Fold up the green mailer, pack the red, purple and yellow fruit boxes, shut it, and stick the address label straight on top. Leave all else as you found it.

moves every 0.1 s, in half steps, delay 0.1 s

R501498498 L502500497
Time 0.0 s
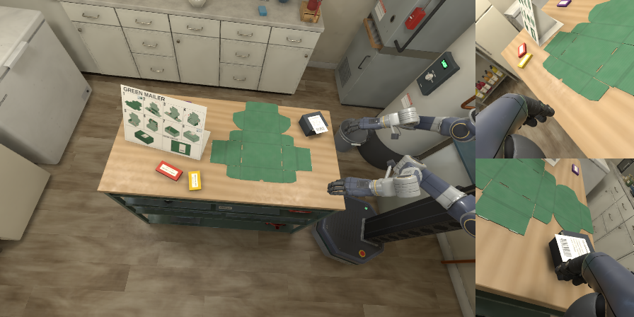C562 R681740415500600500406500533096t515488623i521606624m504606625r487607622l472604602e760734440 L635720330500600500594500467096t515512623i521394624m504394625r487393622l472396602e711710355

Lt507496501i500497499m500499500
Lt537473501i501491496m500491499r500496499
L501498498t557443487i503475486m500478495r498487495l497496497
Lt549419467i505470479m500461483r496472485l494491493
Lt509414453i505473478m500465479r496470480l490484486
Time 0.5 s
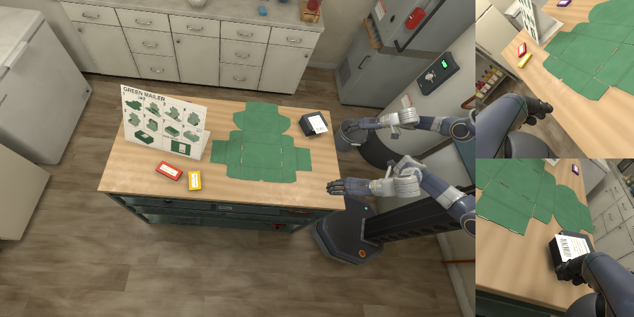C562 R681740415500600500406500533096t515488623i521606624m504606625r487607622l472604602e760734440 L635720330500600500594500467088t553487623i522384620m504383624r487388620l471395602e711710355

Lt485440464l491484485
Li501495495m500492492l495492492
Lt489490495i500497497m501500500l498498497
Lt496503506i501506505m500525518r500511509l499502501
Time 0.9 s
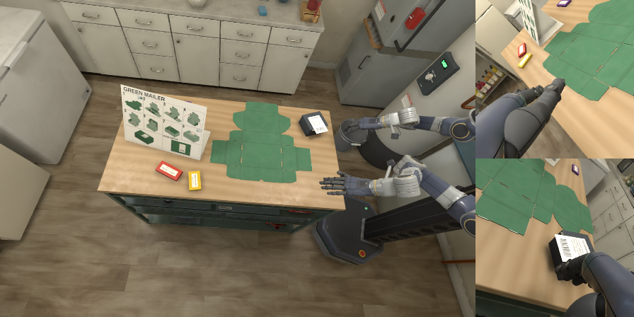C562 R681740415500600500406500533096t515488623i521606624m504606625r487607622l472604602e760734440 L635720331500600500594500467031t563401577i527361602m504348603r483358601l462380590e711710355

Lt491511513i502516512m501582518r503557521l502526513
Lt483517516i502525517m501606477r506597494l511566504
Lt475517511i502519511m501577440r506586451l516576471
Lt478509505i501510505r504543440l511548451
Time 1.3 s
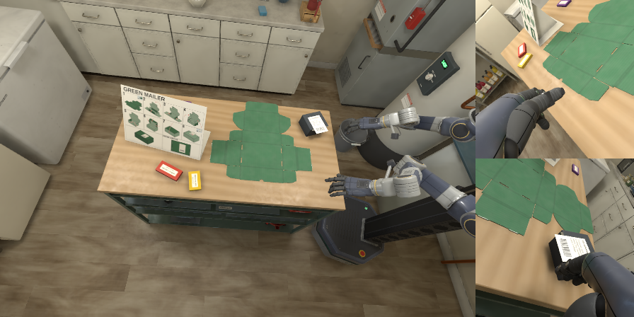C562 R681740415500600500406500533096t515488623i521606624m504606625r487607622l472604602e760734440 L635720331500600500594500467000t555412590i528377614m505431619r487419620l467414606e711710355

Li500504502l507514464
Li500504502r500499489l502499484
Lt502507498r500500497
Rm500498500 Li500502501l500499496
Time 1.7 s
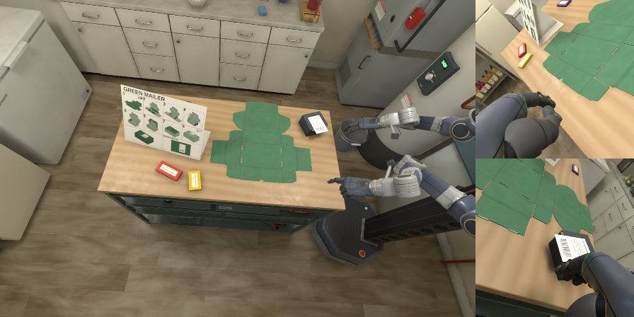C562 R681740415500600500406500533096t515488623i521606624m504606625r487607622l472604602e760734440 L635720331500600500594500467000t532417594i529388620m505460565r490462560l478463558e711710355

Ri498500500m500481499r500489501l500498501 Lt501503500
Ri496500500m500456485r500458494l502476507 Lt500502500
Ri495500500m502445462r502437467l506446496
Rm502460457r503450448l507440468
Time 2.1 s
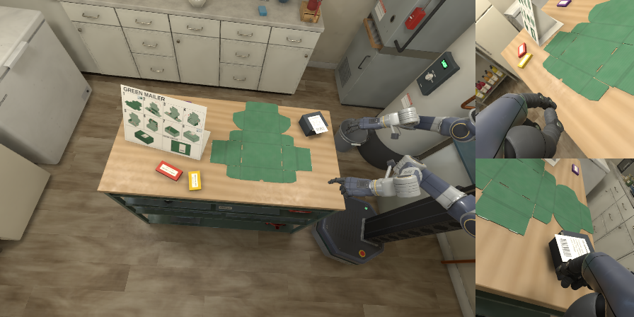C562 R681740415500600500406500533085t515488623i518605624m504571617r487576620l473588608e760734440 L635720331500600500594500467000t533422594i529390621m505460564r490463559l478462554e711710355

Ri498500500m502483470l505462455
Rl501489465
Rm500499494l500500486
Rm500500495r500501495l500501494
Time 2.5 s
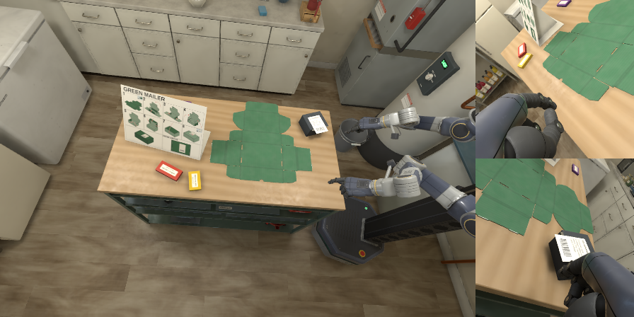C562 R681740415500600500406500533071t515488623i515605624m506543579r490539571l479538566e760734440 L635720331500600500594500467000t533422594i529390621m505460564r490463559l478462554e711710355

hold
L498494496501500503500
L493488496501498506500
L490482493502498508500e490508493
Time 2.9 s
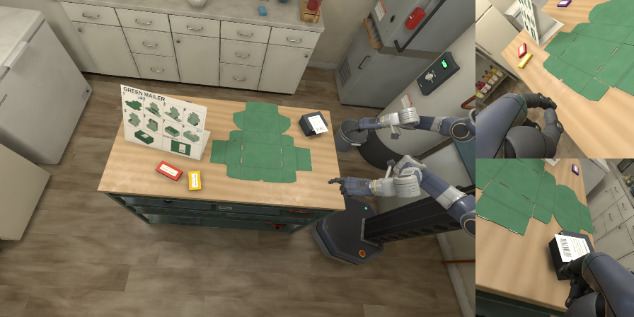C562 R681740415500600500406500533072t515488623i515606624m506543574r490540566l478539560e760734440 L634720330499600500594500467000t533422594i529390621m505460564r490463559l478462554e710710355

L487474494502498511500e484512487
L484466492503498514500e482512488
L481458492502496518500e482510488
L478452493501496520500e478516483
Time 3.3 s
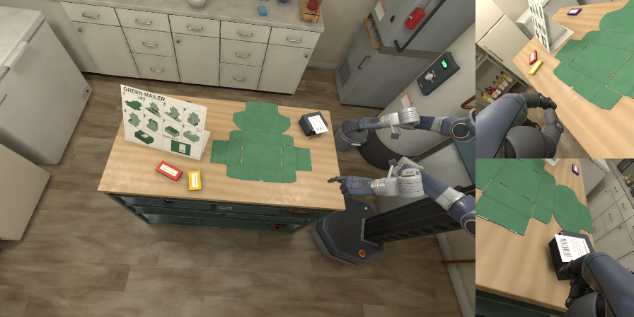C562 R681740415500600500406500533072t515488623i515606624m506543574r490540566l478539560e760734440 L631714330491600501595509469000t533422594i529390621m505460564r490463559l478462554e708711353

L479446496502498523500e474518478
L481444497502500526500e473520475
R502500497 L482440498501500527500e473522472
L486434503501502527500e470522470
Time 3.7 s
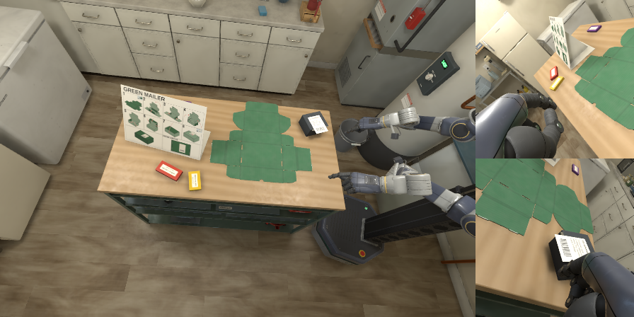C562 R681740415500600500406500533072t515488623i515606624m506543574r490540566l478539560e760734440 L625703329474597501592525471000t533422594i529390621m505460564r490463559l478462554e702715349

L491434511502504530500e468522464
L496436517502508530500e471524461
L502440523500510529500e470524458
L507444529498512528500e469524453
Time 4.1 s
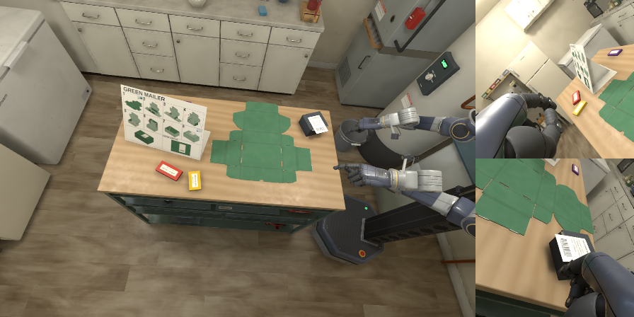C562 R681740415500600500406500533072t515488623i515606624m506543574r490540566l478539560e760734440 L622688332454589503584544468000t533422594i529390621m505460564r490463559l478462554e696720342

L514452536498514525500e470526448
L519460539497516522500e469524446
L520464531497516522500e465520438
L519466518500514522500e460516427
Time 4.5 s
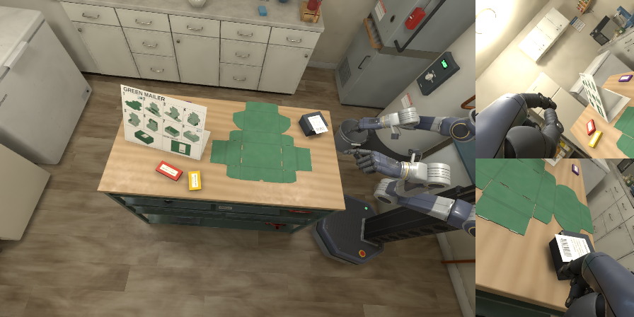C562 R681740415500600500406500533072t515488623i515606624m506543574r490540566l478539560e760734440 L624677340439579506570558459000t533422594i529390621m505460564r490463559l478462554e689725331

L518470502502512518500e457510421
L518480495501510513500e460506416
L519492493499510509500e465504412
L521508494497510505500e473504407
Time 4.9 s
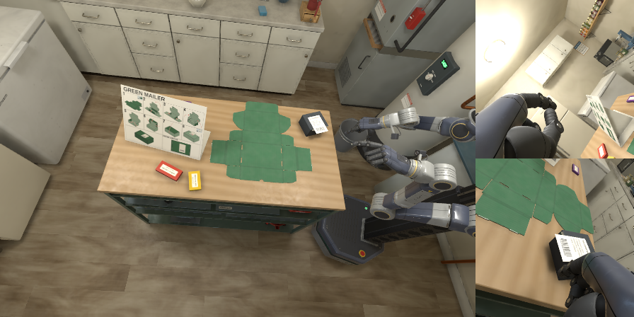C562 R681740415500600500406500533072t515488623i515606624m506543574r490540566l478539560e760734440 L627671343429570511558566453000t533422594i529390621m505460564r490463559l478462554e680727314

L522522496496510499500e480504405
L524536497493510496500e490502404
L525546495494512491500e497502404
L524546490493514488500e500496406
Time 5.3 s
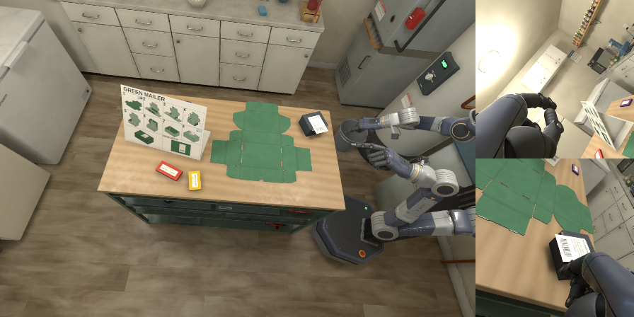C562 R681740415500600500406500533072t515488623i515606624m506543574r490540566l478539560e760734440 L632675342429570514554565446000t533422594i529390621m505460564r490463559l478462554e676728293

L524536482493514488500e500486406
L523520477494516491500e502476407
L523510472493518493500e503470408
L527508467493518493500e511466411
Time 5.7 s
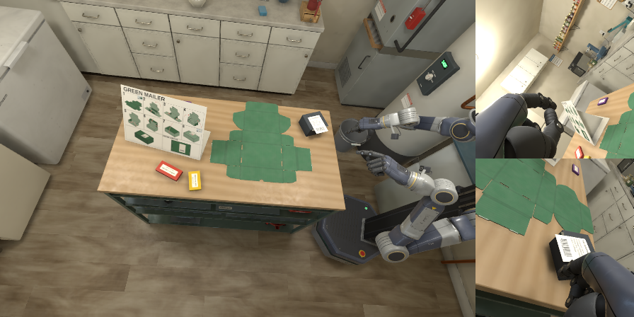C562 R681740415500600500406500533072t515488623i515606624m506543574r490540566l478539560e760734440 L637684339437575517552558437000t533422594i529390621m505460564r490463559l478462554e676725272

L529510467492516490500e518464411
L532516466492514487500e525464416
L534520467493514486500e532466420
L537522470495512482500e537468426
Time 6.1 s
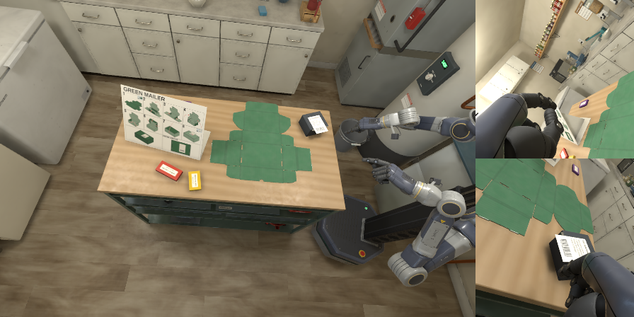C562 R681740415500600500406500533072t515488623i515606624m506543574r490540566l478539560e760734440 L643687332444581519548550428000t533422594i529390621m505460564r490463559l478462554e680717253

L538524468496510481500e543468432
L540524469494508479500e544470438
L539522471496506481500e544470448
L538522475497504479500e544472452
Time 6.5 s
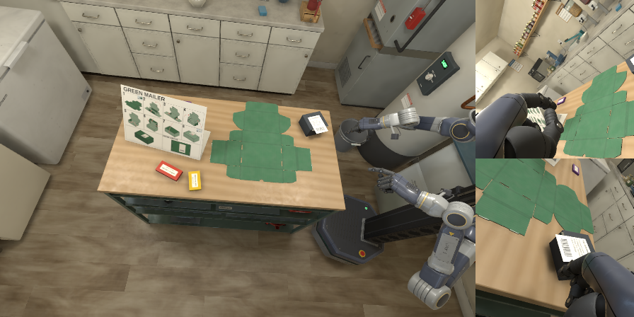C562 R681740415500600500406500533072t515488623i515606624m506543574r490540566l478539560e760734440 L652693325458588520548541422000t533422594i529390621m505460564r490463559l478462554e690711238

L537520477499502480500e543474457
L534516477501502481500e543476464
L532514481501502481500e539480471
L528512483501500484500e534482477
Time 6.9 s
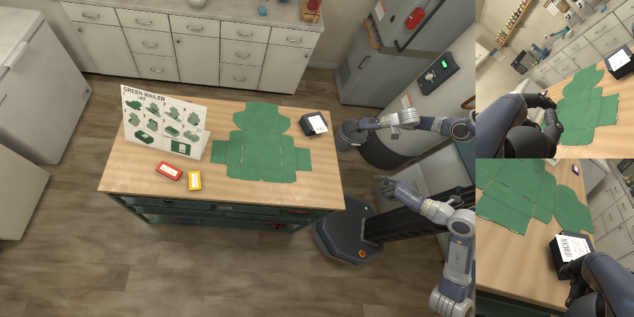C562 R681740415500600500406500533072t515488623i515606624m506543574r490540566l478539560e760734440 L660697320471594520552533421000t533422594i529390621m505460564r490463559l478462554e700705228

L525510488502500487500e532484481
L521508490501500488500e524486485
L517506492501500491500e518488491
L513504494500500493500e513492492
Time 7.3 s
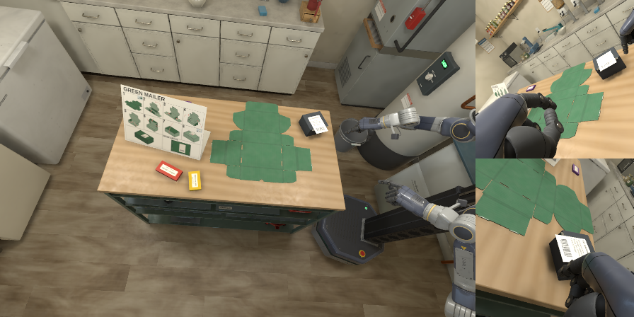C562 R681740415500600500406500533072t515488623i515606624m506543574r490540566l478539560e760734440 L665700317482596521555528421000t533422594i529390621m505460564r490463559l478462554e707702224

L509502497e504494498
Le501498498
hold
hold
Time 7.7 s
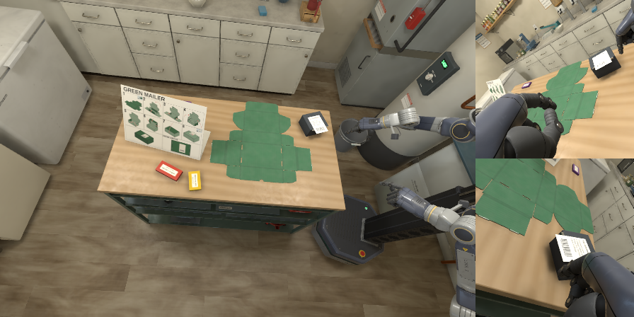C562 R681740415500600500406500533072t515488623i515606624m506543574r490540566l478539560e760734440 L667701316485597521556526421000t533422594i529390621m505460564r490463559l478462554e709701223

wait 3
L504498501
hold
hold
R512500503506492513500t500502501i500498501
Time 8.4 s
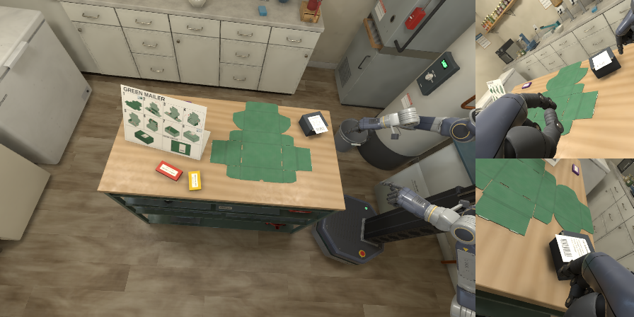C562 R681740415500600500406500533072t515488623i515606624m506543574r490540566l478539560e760734440 L667701316485597521556526421000t533422594i529390621m505460564r490463559l478462554e709700222

R524500507510484524500t500510502i500490502
R535490509508480527500t500512501i500488501
R536478514505478528500t500513501i500489500e602520452
R537460520501476524500i500494498e590500469
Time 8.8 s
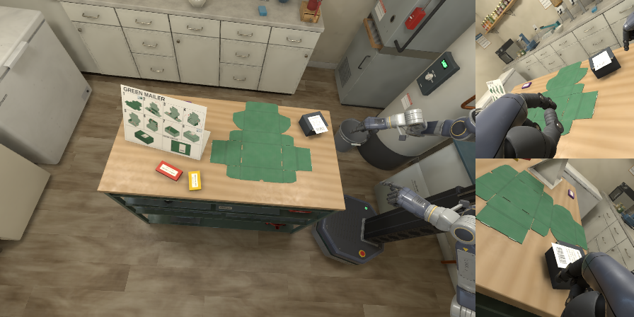C562 R686738417483599504404483521056t515497625i515593627m506543574r490540566l478539560e774739434 L668701316485597521556526421000t533422594i529390621m505460564r490463559l478462554e709700222

R540442522497474519500e572482493
R542426516494470513500t500499498i500499499e546464528
R540414505493468507500t500500499e523446559
R536406490496468502500i500497500e503428579 L503498499
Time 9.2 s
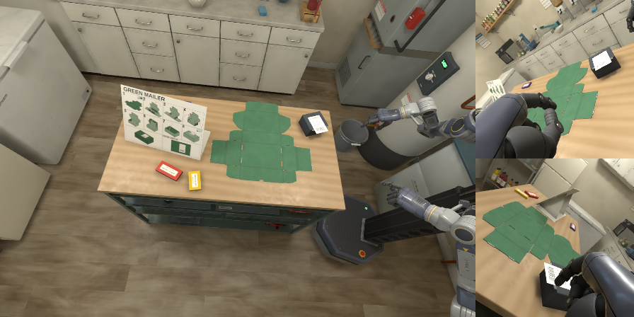C562 R694724420470595497404470501048t515503625i515589625m506543574r490540566l478539560e790736432 L667701316485597521556526421000t533422594i529390621m505460564r490463559l478462554e709700223

R529406474499470497500t500500499i500500499
R526410455506470494500t498501499
R521420447509472494500t499500499
R513452463506482494500
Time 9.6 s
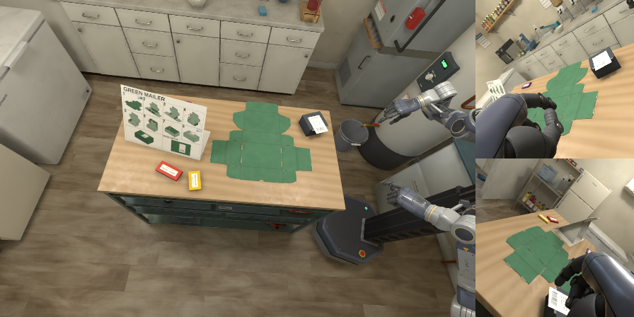C562 R700704414473596493406472479047t514504624i516588624m506543574r490540566l479539560e787718450 L668701316485597521556526421000t533422594i529390621m505460564r490463559l478462554e709700222

R504484486t501500500
hold
hold
hold
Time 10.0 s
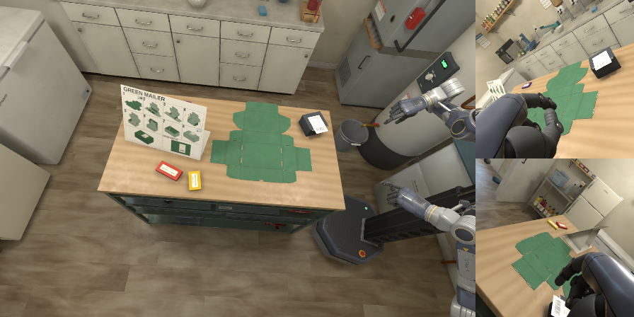C562 R701701410475597494407474474047t515504623i516589623m506543574r490540566l478539560e783710456 L668701316485597521556526421000t533422594i529390621m505460564r490463559l478462554e709700222

hold
R501506498e504506501 L503508499e500508500
R501520498e504518501 L503520499e500522500
R503534499e503534499 L501532498e500534500
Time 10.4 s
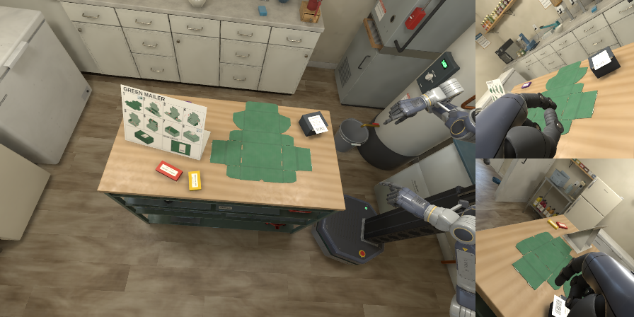C562 R701702410475597493407474474047t515504623i516589623m506543574r490540566l478539560e783711456 L668702316485597521556526421000t533422594i529390621m505460564r490463559l478462554e709701223

R502544501e502548497 L501544498e502544501
R502548501e503552495 L501548498e504548501
R503542499e502544497 L503542499e502544501
R504538498e501540498 L503538499e500540500
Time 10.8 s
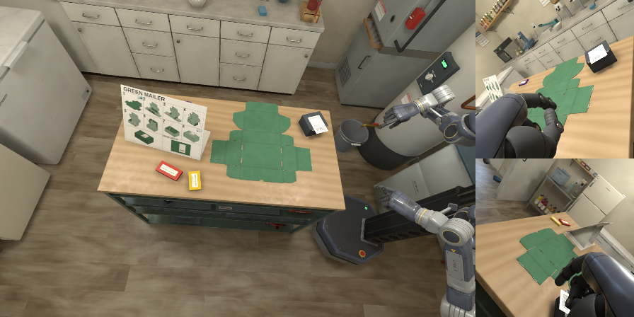C562 R701712411475597493407474474047t515504623i516589623m506543574r490540566l478539560e784720455 L668712316485597521556526421000t533422594i529390621m505460564r490463559l478462554e710710223

R503534499e499536502 L503534499e498534499
R503534499e499536502 L503534499e498534499
R501534498e499536502 L502536501e497536501
R501536498e500536500 L502536501e497536501
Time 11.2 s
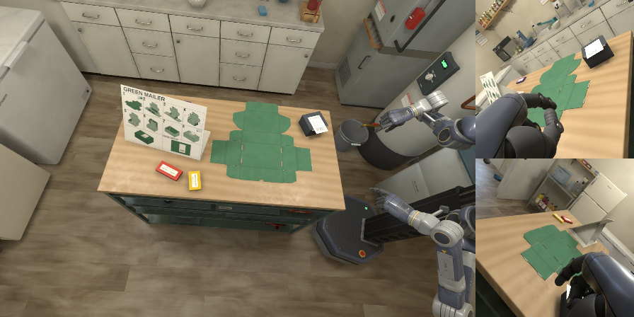C562 R701720411475597493407474474047t515504623i516589623m506543574r490540566l478539560e784729455 L668720316485597521556526421000t533422594i529390621m505460564r490463559l478462554e710719223

R503536499e502536501 L503534499e500536500
R503534499e502536501 L501534498e500536500
R503532499e499536502 L501534498e500536500
R503526499e497528505 L503528499e496528499
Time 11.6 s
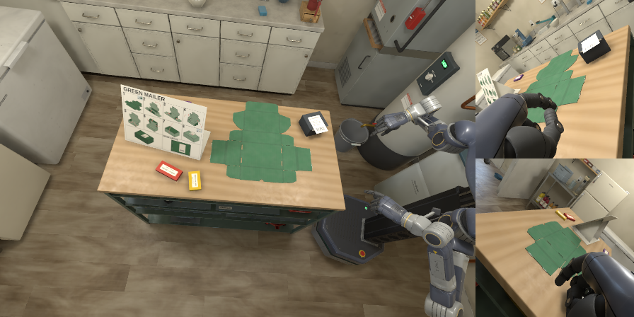C562 R701728410475597493407474474047t515504623i516589623m506543574r490540566l478539560e784737455 L668728316485597521556526421000t533422594i529390621m505460564r490463559l478462554e710727223

R500514500e496514509 L503514499e492514497
R500504500e497504508
hold
hold
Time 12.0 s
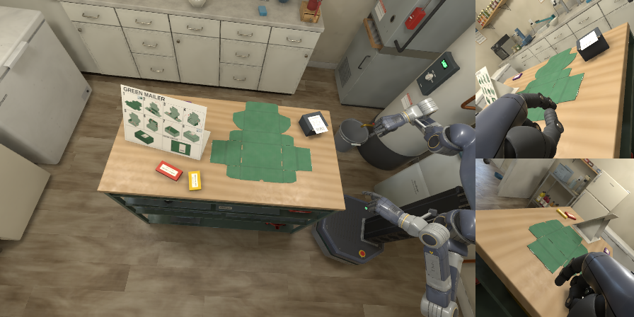C562 R700731411475597493407474474047t515504623i516589623m506543574r490540566l478539560e783740456 L668731316485597521556526421000t533422594i529390621m505460564r490463559l478462554e709730222

hold
B499503497
B497510491
B495520483
B493529474
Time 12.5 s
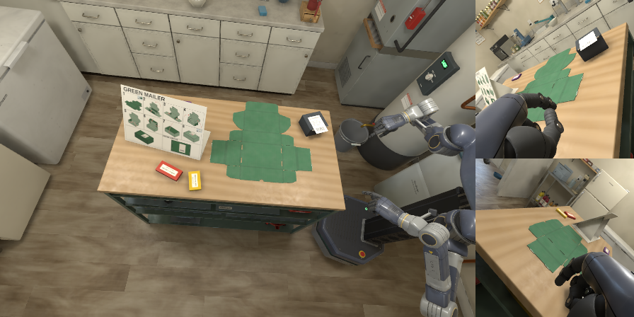C562 R701731410475597493407474475047t515504623i516589623m506543574r490540566l478539560e785740454 L667731317485597521555526421000t533422594i529390621m505460564r490463559l478462554e708731221

B491538466
B490545460
B488552455
B487557450
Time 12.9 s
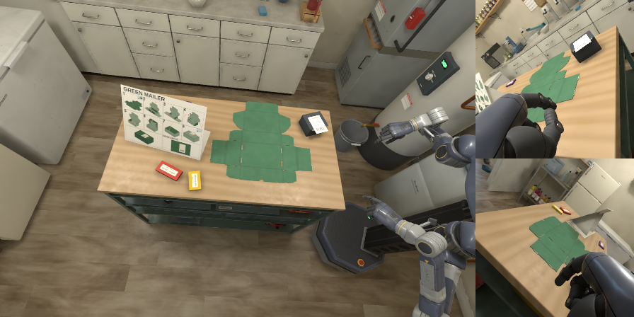C562 R707731400474597496405474484047t515504623i516589623m506543574r490540566l478539560e794740436 L664731310487597522547526416000t533422594i529390621m505460564r490463559l478462554e695731212

B487561445
B487564442
B486567441
B486567441
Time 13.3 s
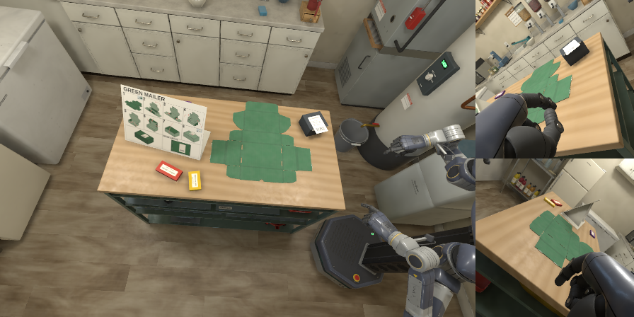C562 R715731382474597500403474500047t515504623i516589623m506543574r490540566l478539560e807740403 L658731300491597524533526409000t533422594i529390621m505460564r490463559l478462554e672731199

B486565442
B487562445
B487559448
B488554452
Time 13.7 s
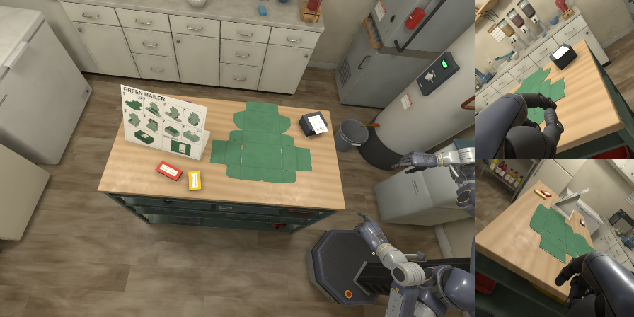C562 R719731361475597505405474517047t515504623i516589623m506543574r490540566l478539560e814740366 L648731291495597525516526405000t533422594i529390621m505460564r490463559l478462554e645731189

B489547457
B491540464
B492532472
B494523479
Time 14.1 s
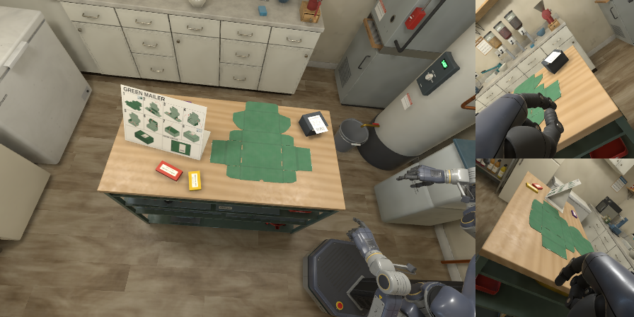C562 R720731346476597508408474529047t515504623i516589623m506543574r490540566l478539560e815740338 L641731286499597526503526403000t533422594i529390621m505460564r490463559l478462554e624731185

B496514487
R506500502 B499506495
B501504498
B503509495
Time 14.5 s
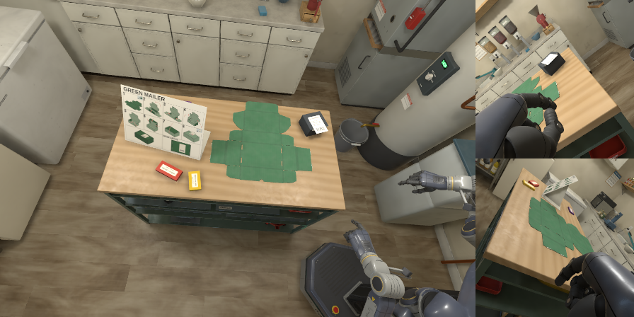C562 R720731341476597509409474533047t515504623i516589623m506543574r490540566l478539560e814740329 L638731284500597526499526403000t533422594i529390621m505460564r490463559l478462554e616730184

B504516490
B506523487
B508529484
B510535480
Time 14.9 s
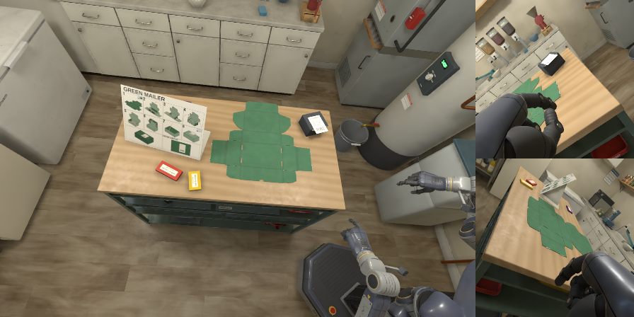C562 R717731340476597510410474536047t515504623i516589623m506543574r490540566l478539560e810740325 L634731285500597526497526403000t533422594i529390621m505460564r490463559l478462554e609731185

B511540477
B512545474
B514549471
B516554468
